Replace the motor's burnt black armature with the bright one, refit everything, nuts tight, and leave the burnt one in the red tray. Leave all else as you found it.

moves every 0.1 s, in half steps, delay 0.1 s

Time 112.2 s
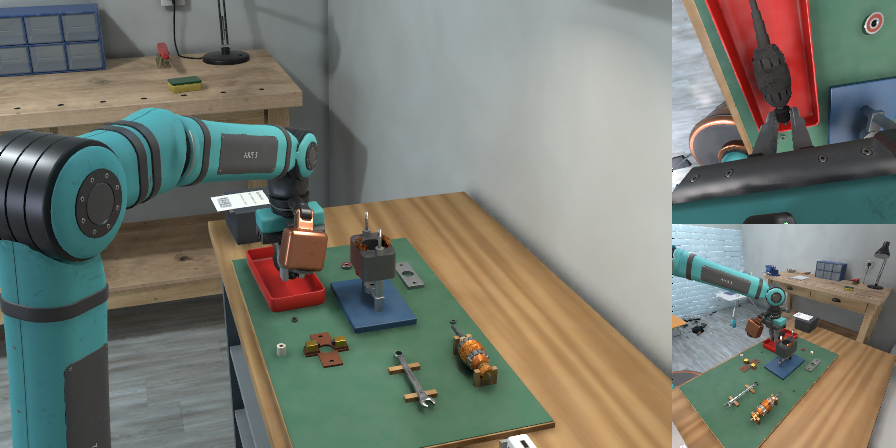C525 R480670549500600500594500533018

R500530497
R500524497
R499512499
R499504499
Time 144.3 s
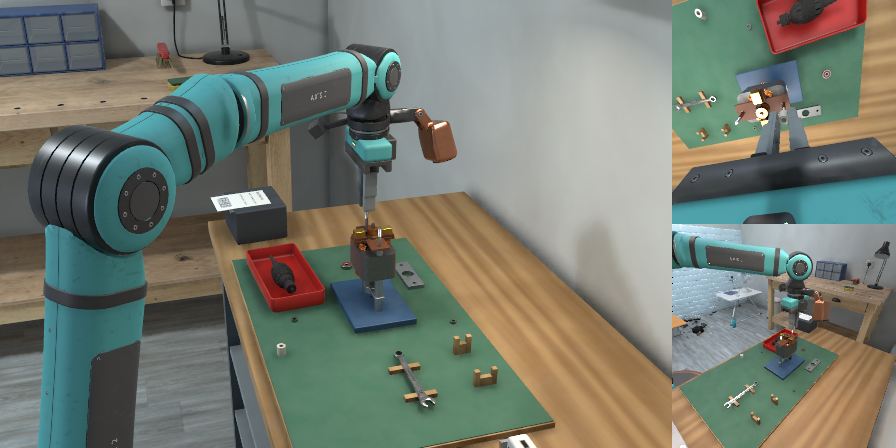C525 R513636551500600500474500596013

R497508497
R497510497
R499510496
R500510497
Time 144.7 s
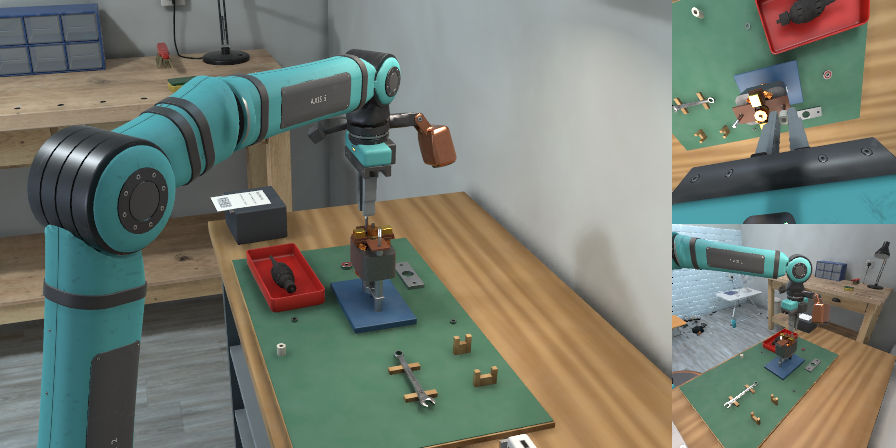C525 R513638551500600500474500596013

R500510497
R499508499
R499508499
R499508499
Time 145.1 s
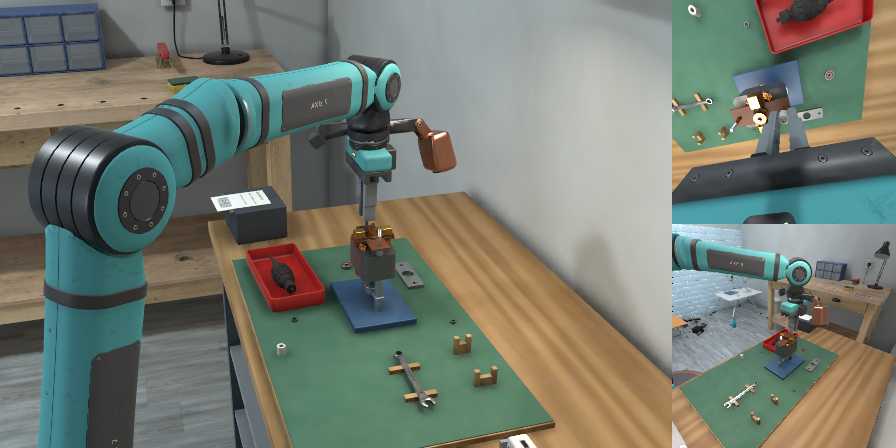C525 R513641551500600500474500596013

R499510499
R497510497
R497510497
R497510497
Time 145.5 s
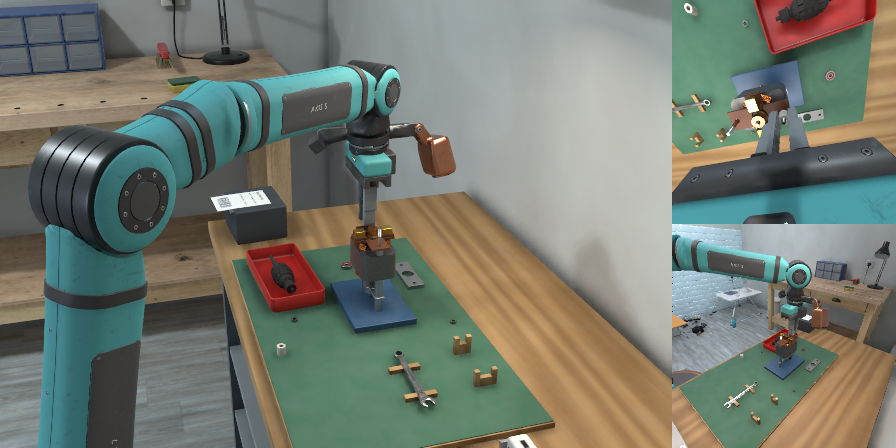C525 R513643551500600500474500596013

R499508499
R499504499
hold
hold
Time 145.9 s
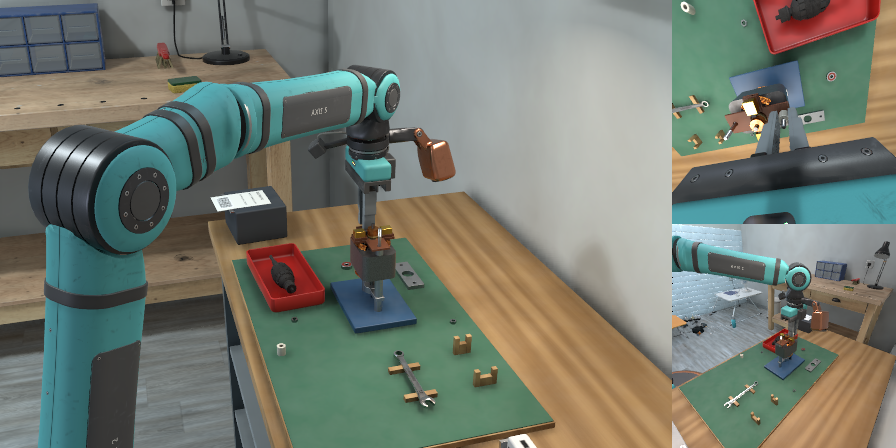C525 R513645551500600500474500596013

R500498497500500500510
hold
hold
R497496497
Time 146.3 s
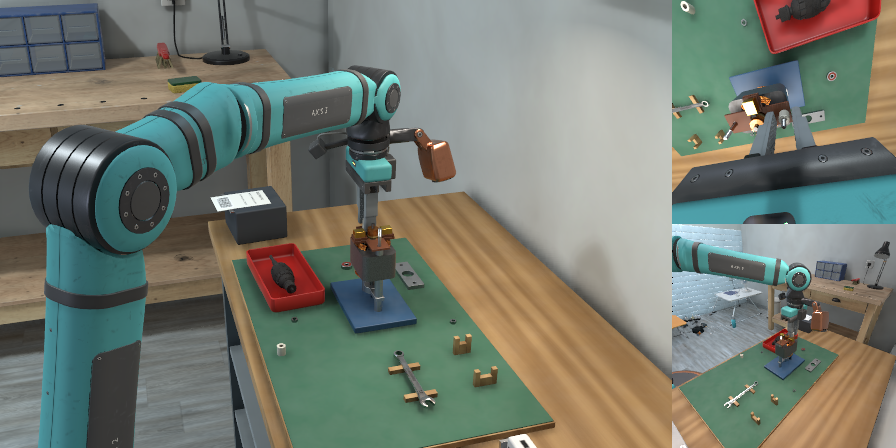C525 R513645551500600500474500596023

hold
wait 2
R499480499
R499462499
R497444497
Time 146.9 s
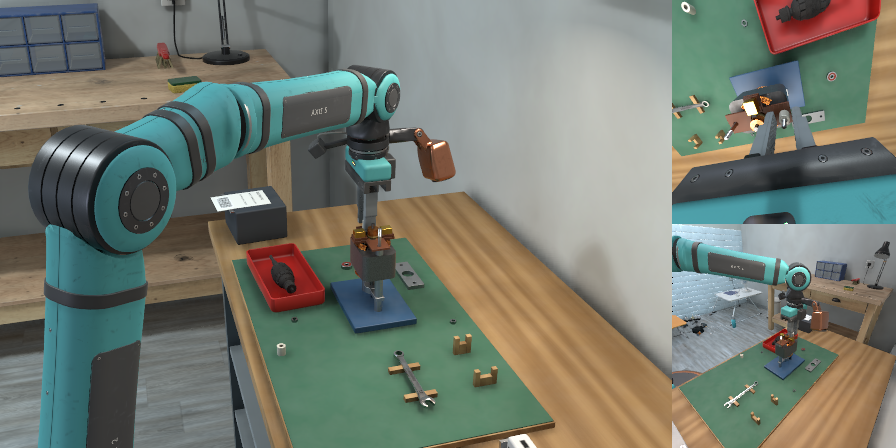C525 R513644551500600500474500596023

R495442491
R480454475
R462474453
R440500425
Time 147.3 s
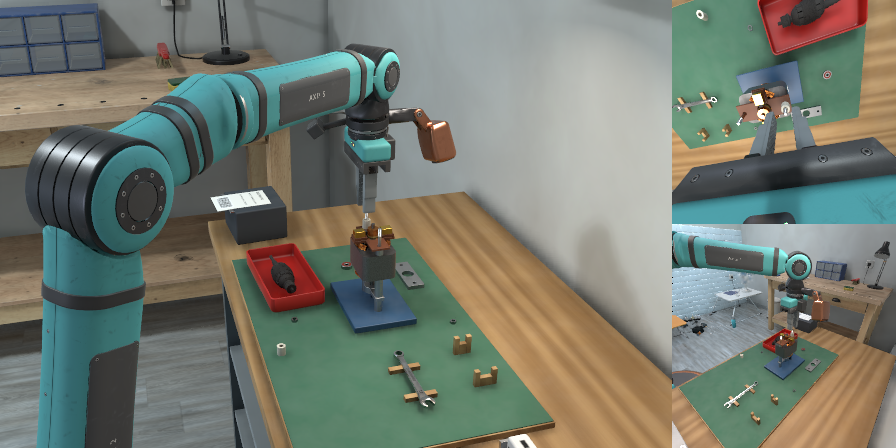C525 R512635550500600500474500596023

R424522405
R417542394
R414556391
R416568396
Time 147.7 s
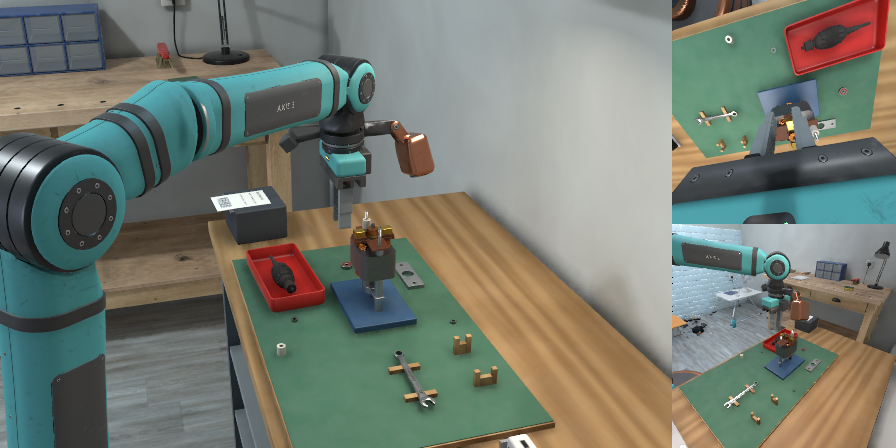C525 R500638535500600500474500596023

R418578399
R424586405
R430594412
R442598428
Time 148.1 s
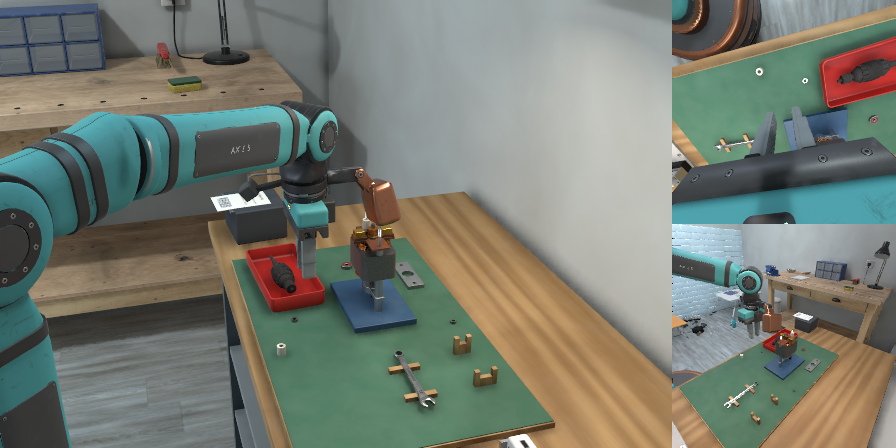C525 R486652517500600500474500596023

R457596447
R476576471
R488550487
R496526496
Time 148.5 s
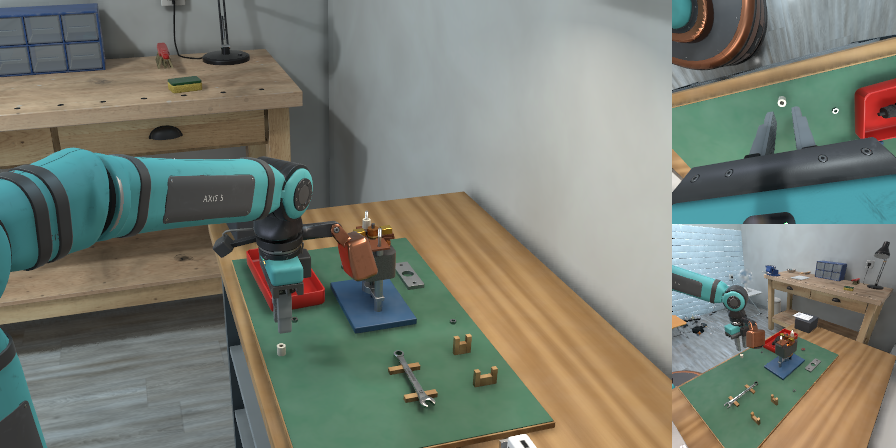C525 R478669507500600500474500596023

R497512497
hold
hold
hold
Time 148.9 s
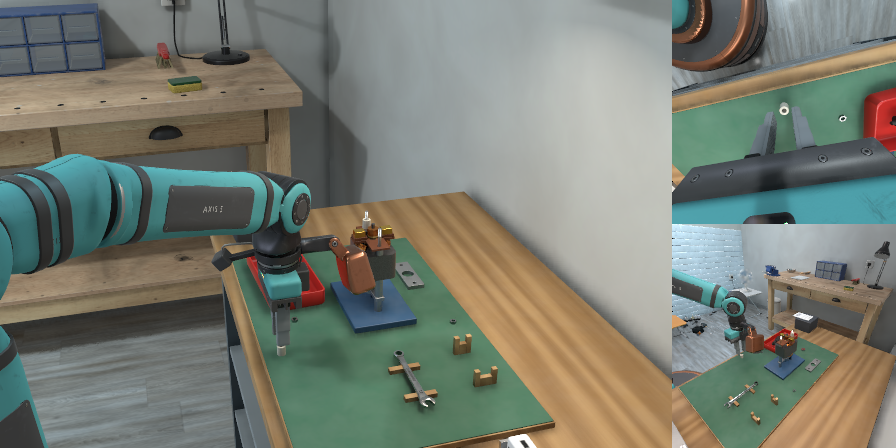C525 R478673506500600500474500596023

R500512500
R500524500
R499532499
R497530497
R499518499
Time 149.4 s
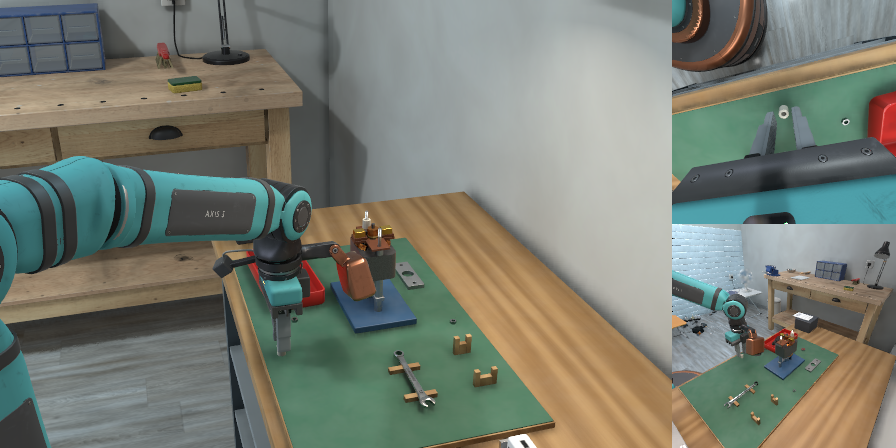C525 R478676507499600500474500596023

hold
hold
R499498499499500499477
hold
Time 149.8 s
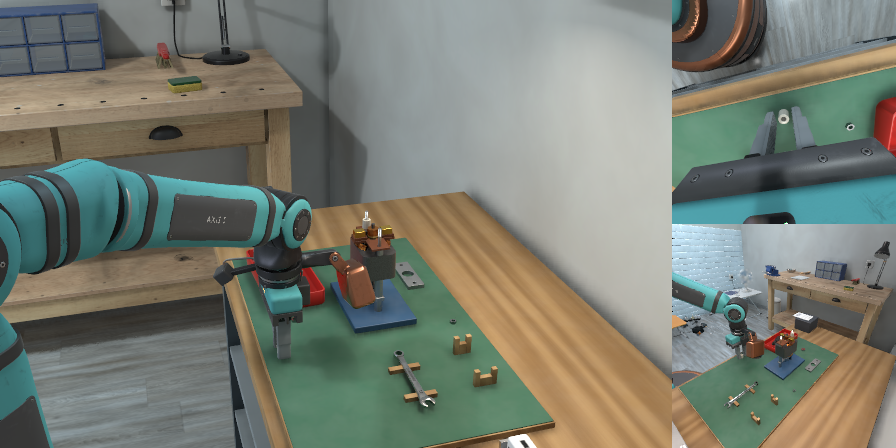C525 R478679507500600500474500596023

hold
hold
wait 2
R499480499
R501458499
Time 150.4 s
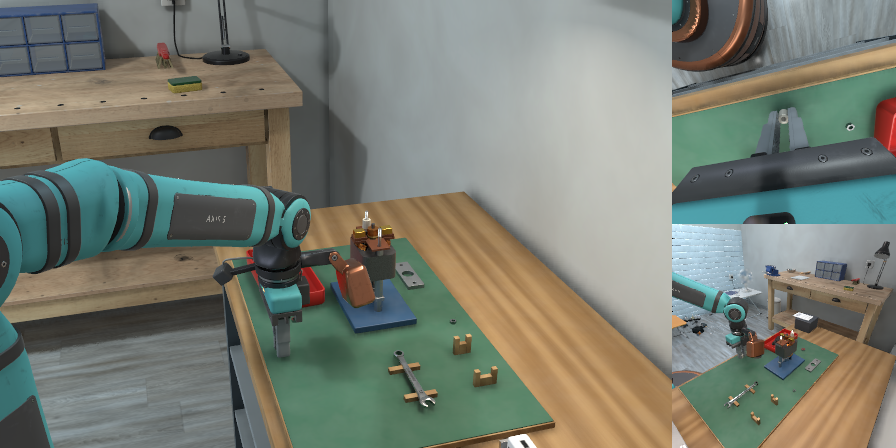C525 R478679507500600499474501596013

R510424505
R523400514
R541384527
R556380538
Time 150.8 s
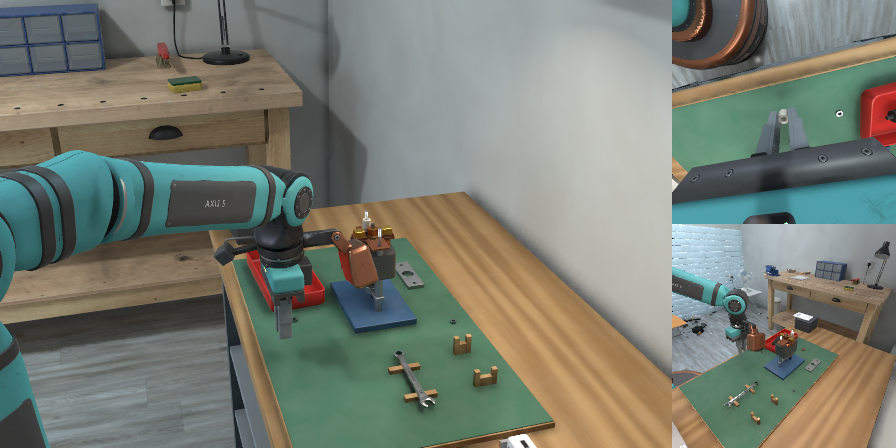C525 R479668508500600500474500596013

R574386549
R585394555
R594404561
R599414564
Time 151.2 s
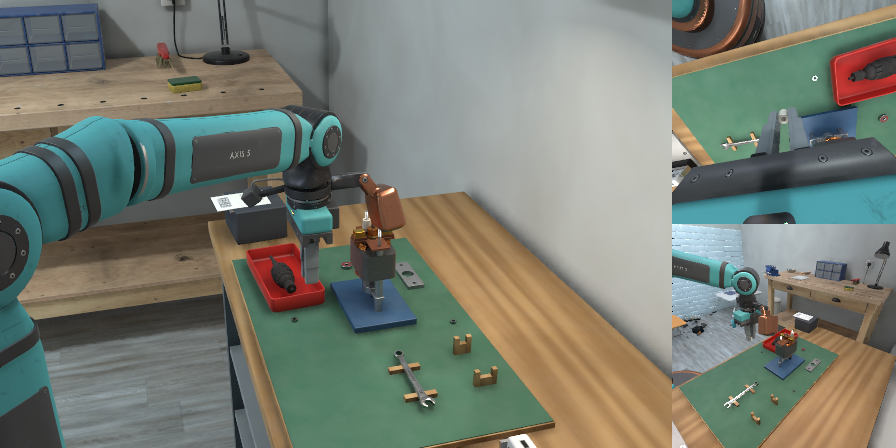C525 R491648516500600500474500596013

R602428567
R600442565
R587462556
R566480543
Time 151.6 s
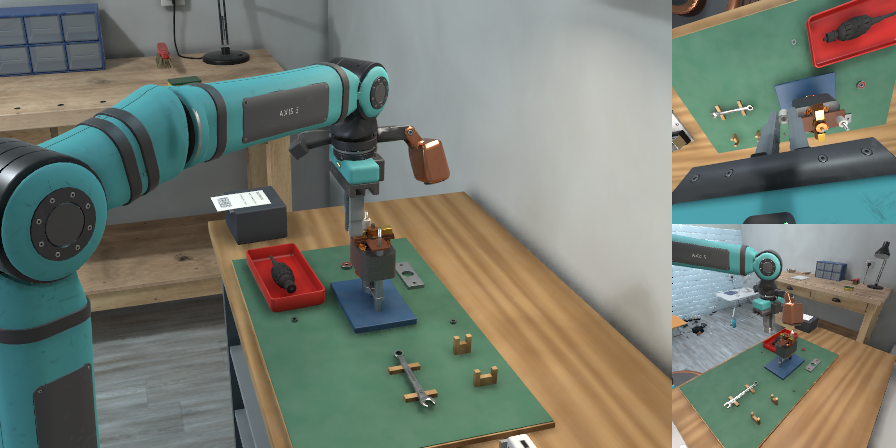C525 R509634528500600499474501596013

R539498524
R517510509
R504512502
R500508497
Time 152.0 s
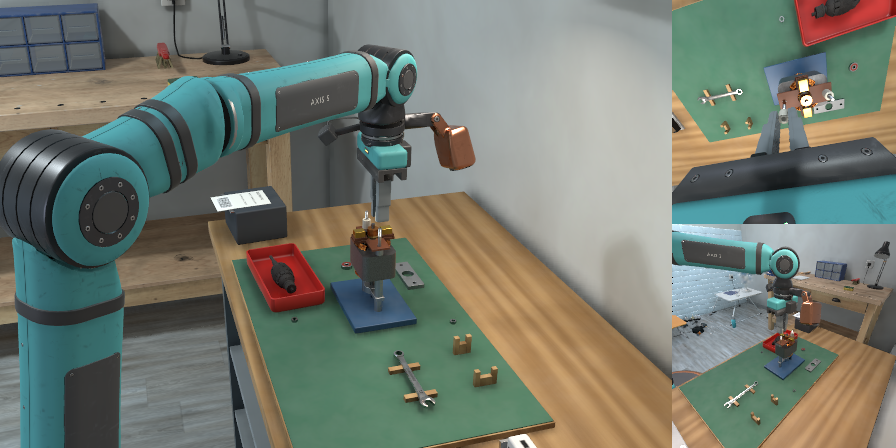C525 R518633534500600499474501596013

R499504499
R499500499
hold
hold
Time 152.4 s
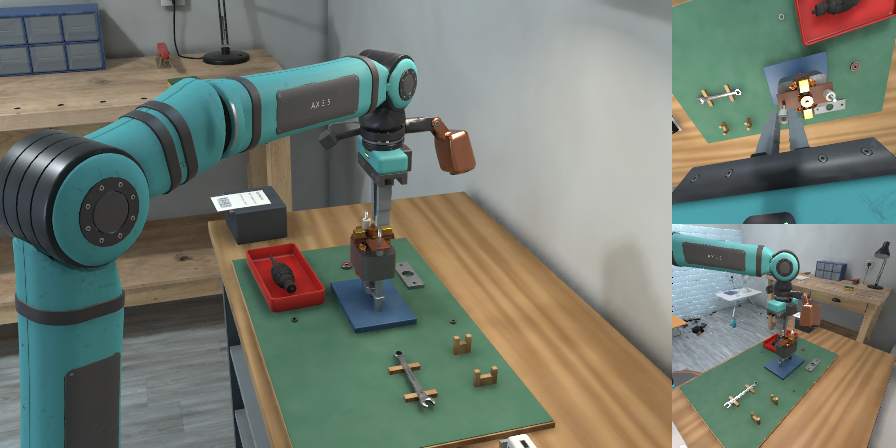C525 R518635534500600499474501596013

R499500499
R499504499
R500508497
R500508497
R499510496
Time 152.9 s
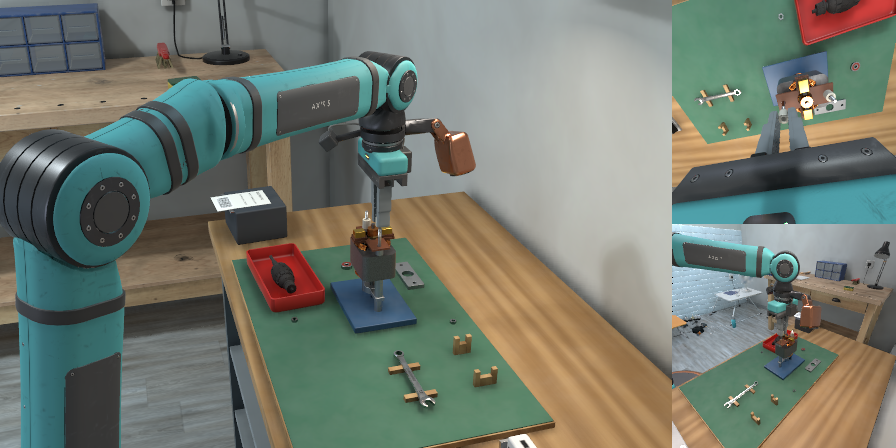C525 R518636534500600499474501596013

R497510497
R497510497
R499510499
R499510499
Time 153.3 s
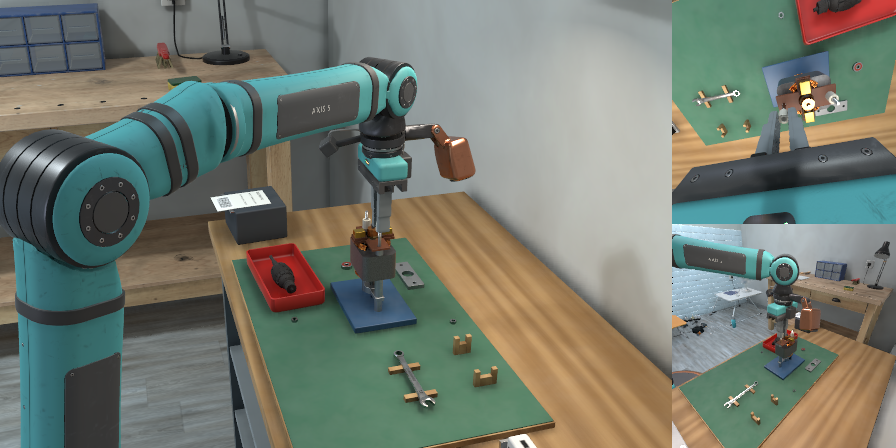C525 R518638534500600499474501596013

R499510499
R499510499
R499508499
R497508497
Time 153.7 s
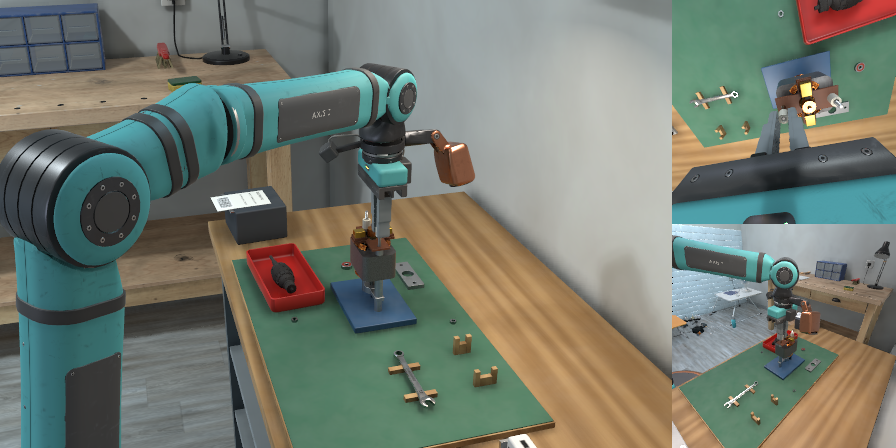C525 R518640534500600499474501596013

R497508497
R497510497
R500510497
R500510497
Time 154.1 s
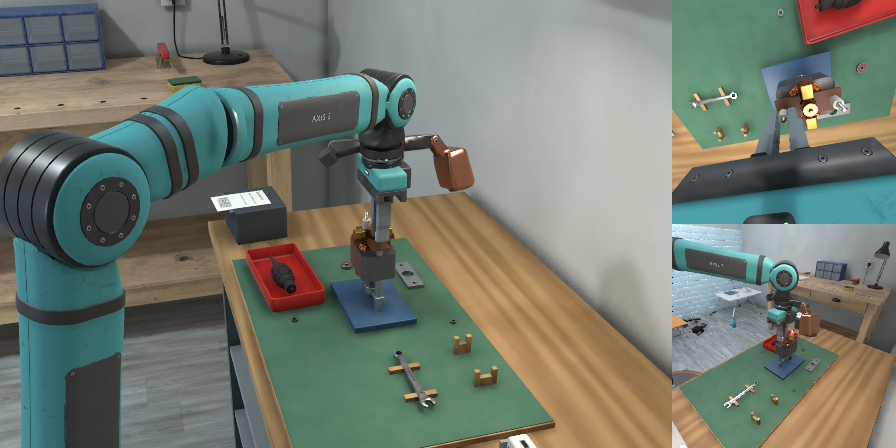C525 R518642534500600499474501596013

R500510497
R499506499
R499502499
hold
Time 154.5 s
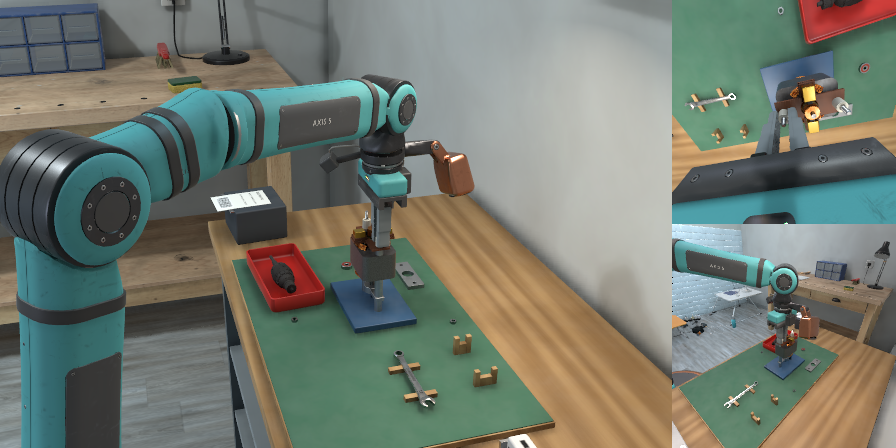C525 R518644534500600499474501596013

hold
R499498499503500500510
hold
hold
hold
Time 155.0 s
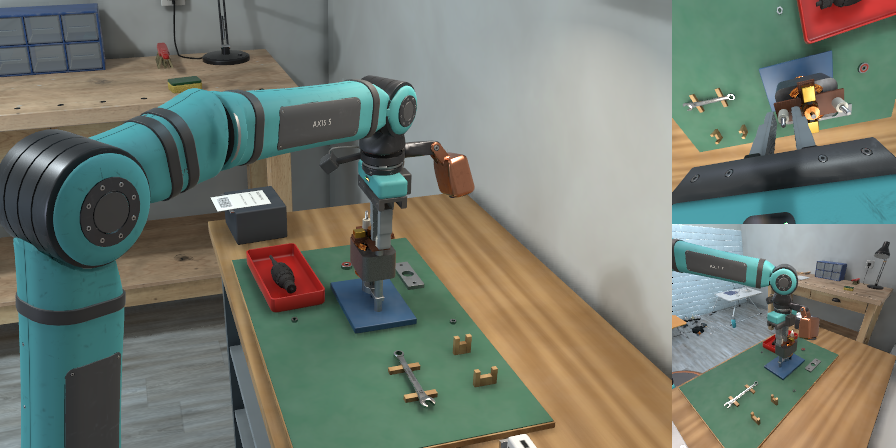C525 R518645534500600501474500596023

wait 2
R497482497
R497466497
R497448497
R499442501
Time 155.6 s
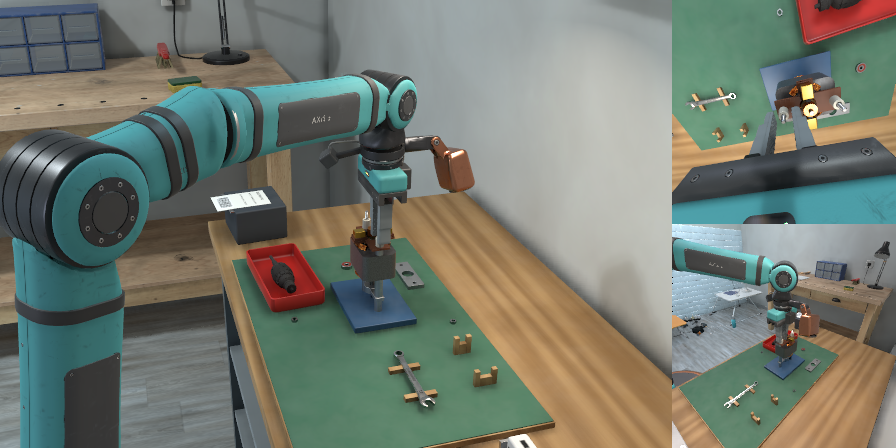C525 R518641534500600501474499596023

R494440517
R487446539500500500509
R477462573
R469482602
